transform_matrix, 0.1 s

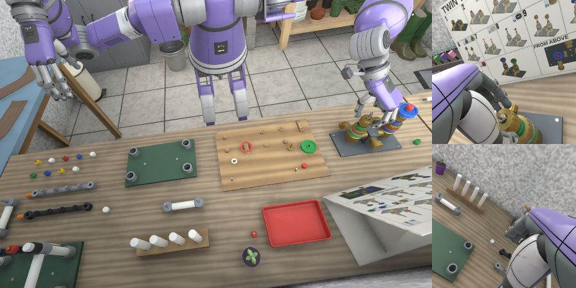R 295 -437 317, 0 1 -100, 100 0 0, 96, tips 15 -12 123, 21 106 124, 4 106 125, -13 107 122. L 456 385 128, -1 0 -100, -80 -60 0, 35, tips 15 -22 124, 24 -72 126, 6 -72 125, -10 -40 62. Base. Camera 791 -78 663, -53 -1 -85, 14 99 -9
right matrix: -0.001 1.000 -0.001 0.295 1.000 0.001 0.005 -0.437 0.005 -0.001 -1.000 0.317; gripper: 0.096; thumb: 0.015 -0.012 0.123; index: 0.021 0.106 0.124; middle: 0.004 0.106 0.125; ring: -0.013 0.107 0.122
left matrix: 0.598 -0.802 -0.005 0.456 -0.802 -0.598 -0.002 0.385 -0.002 0.005 -1.000 0.128; gripper: 0.035; thumb: 0.015 -0.022 0.124; index: 0.024 -0.072 0.126; middle: 0.006 -0.072 0.125; ring: -0.010 -0.040 0.062
base: 0.000 0.000 0.000

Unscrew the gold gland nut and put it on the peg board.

right matrix: 0.000 1.000 -0.001 0.295 1.000 0.000 0.004 -0.437 0.004 -0.001 -1.000 0.317
left matrix: 0.177 -0.984 -0.005 0.456 -0.984 -0.177 0.001 0.387 -0.002 0.005 -1.000 0.128; thumb: 0.015 -0.023 0.124; ring: -0.010 -0.040 0.064
